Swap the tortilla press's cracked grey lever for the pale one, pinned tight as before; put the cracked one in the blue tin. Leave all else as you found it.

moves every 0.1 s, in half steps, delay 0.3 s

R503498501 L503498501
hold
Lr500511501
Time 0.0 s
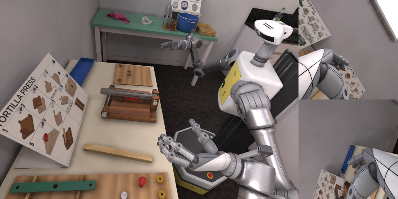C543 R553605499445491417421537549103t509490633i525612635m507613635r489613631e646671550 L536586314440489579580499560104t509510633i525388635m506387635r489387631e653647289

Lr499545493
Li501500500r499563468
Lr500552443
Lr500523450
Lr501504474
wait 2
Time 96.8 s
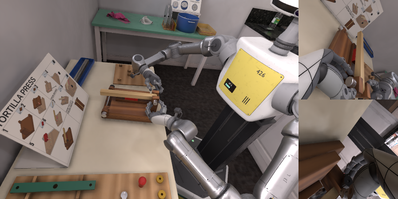C543 R530640420509499400591540508037t514524634i526578635m507578635r489544568e570619518 L531639392495508600588453508034t514474634i526424636m506424635r489456569e607635275

R511474536500500512500t499495500i500505500m500504500r500500501 L509470461488508500500t499503500i500497500m500497500
R514462544500500519500t499492500i500508500m500508500 L513458456483510499500t499507500i500493500m500494500
R520448546499500524500t498490500i500510500m500510500 L517444452476514499500t498509500i500490500m500491500
R526438548499500529500t498489500i500510500m500510500 L519434452470516498500t498511500i500489500m500490500
R525438543501498531500t499493500m500507500 L520432457470516498500t499509500i500491500m500491500
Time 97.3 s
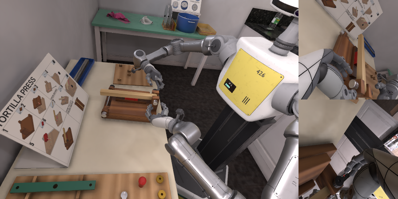C543 R531635429508501400588547508048t513519634i526583635m507583635r489544571e575612525 L532634383499516599588453508044t514480634i526419636m507419635r489456571e605624265

R522444538501498528500 L519436462472516497500
R518452531500500522500 L516446469477514498500
R516460525499500517500 L512458474480512498500
R511474514499498513500 L511474484487508499500
hold
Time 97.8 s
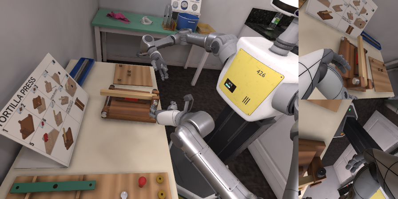C543 R536620440507503400574567508068t512509634i526593635m507594635r489544571e586597535 L537620372512539591588453509068t512491634i526407636m507407635r489456571e599600255

L502496499
hold
hold
hold
R504498500 L504500500
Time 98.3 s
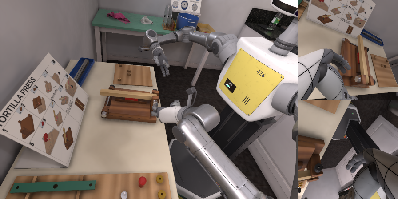C543 R537617442508503400570571508068t512509634i526593635m507594635r489544571e588595536 L538616370515544588588453508068t512491634i526406635m507407635r489456571e598595254

L504500500
R503498501
hold
hold
hold
hold
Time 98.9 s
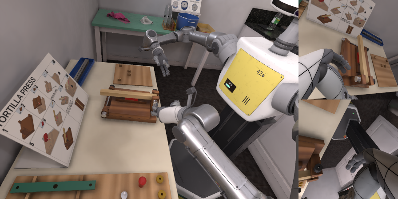C543 R538617442508503400570571508068t512509634i526593635m507594635r489544571e588595536 L538617370515544588588453508068t512491634i526406635m507407635r489456571e598595254

hold
hold
hold
hold
hold
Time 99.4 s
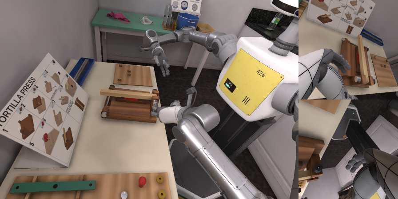C543 R538617442508503400570571508068t512509634i526593635m507594635r489544571e588595536 L538617370515544588588453508068t512491634i526406635m507407635r489456571e598595254

hold
hold
hold
hold
hold
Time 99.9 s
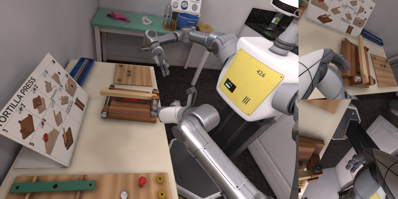C543 R538617442508503400570571508068t512509634i526593635m507594635r489544571e588595536 L538617370515544588588453508068t512491634i526406635m507407635r489456571e598595254

done
